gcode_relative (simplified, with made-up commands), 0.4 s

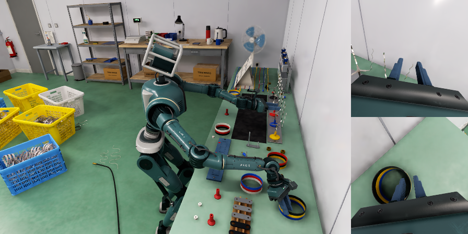R 605 -570 44, 36 -35 -86, -70 -71 0, 22. L 705 -5 256, 99 -1 -14, -1 -100 0, 35. Base. Camera 218 -1279 887, -8 88 -47, 100 6 -6

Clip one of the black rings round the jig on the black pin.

T1 G91 G1 X0.2 Y-0.1 Z-0.8 A0.0 B0.0 C0.0 S0.0
